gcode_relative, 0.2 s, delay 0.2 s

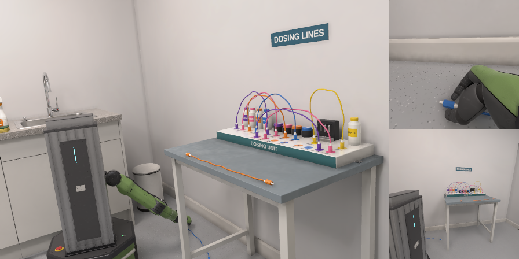R 362 -635 15, 58 11 -80, 20 -98 2, 11, tips 16 28 124, 15 66 126, 6 43 74, -10 40 66. Base. Camera -1952 -230 1220, 95 -23 -19, -25 -96 -9

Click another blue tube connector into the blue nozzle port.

G91 G1 X0.0 Y0.0 Z0.0 A0.0 B0.0 C0.0 S0.0
M100 (thumb) 0.0 2.1 0.4
M100 (index) 0.0 -1.8 -0.5
